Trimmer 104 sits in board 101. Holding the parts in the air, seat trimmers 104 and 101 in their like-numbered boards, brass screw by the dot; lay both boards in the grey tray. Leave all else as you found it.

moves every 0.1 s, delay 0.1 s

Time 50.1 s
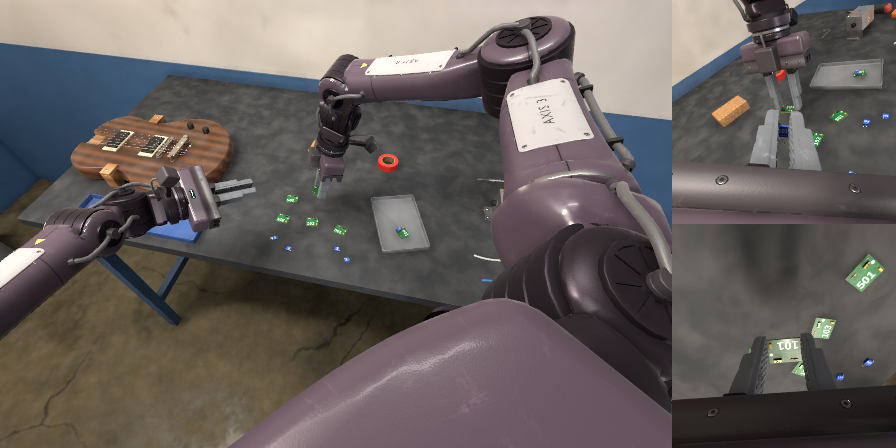C553 R489643385474596495525501403029e560546341 L461616363580526554544536418009e403572248

R484480482501488511500 L513493501497495499500
R484480482501488511500 L512494500497495499500
R484480482502488512500 L512494501497495498500
R484480482502489512500 L514495502497495497500
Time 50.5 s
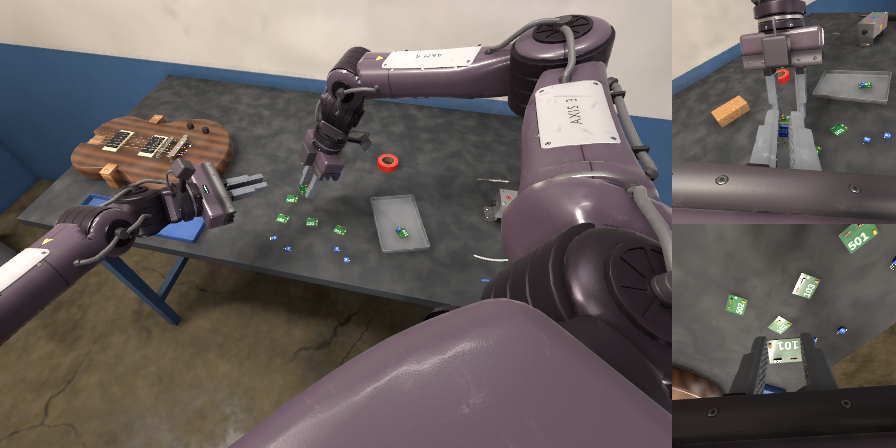C553 R482635378459591490542509410029e567546339 L466614364576527559551531420009e403573247

R484480482503489511500 L515495503497495498500
R486482483503489511500 L513497504
R487483485503491510500 L511499504499498499500
R489487488502493508500 L507501503
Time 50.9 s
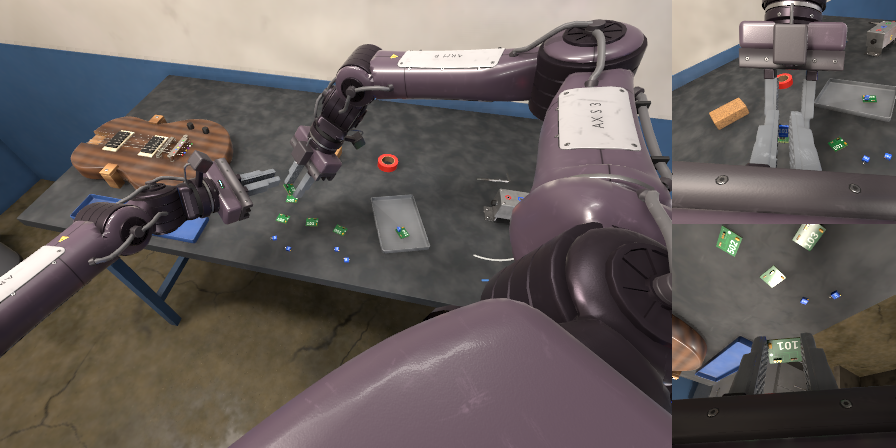C553 R475627371446583487553521418029e573546337 L472613366574527562556527422009e405574249

R492490491502495506500 L505501502
R495492493501496504500 L503500501
R497495495501498503500 L502500500
R498497497e498496501
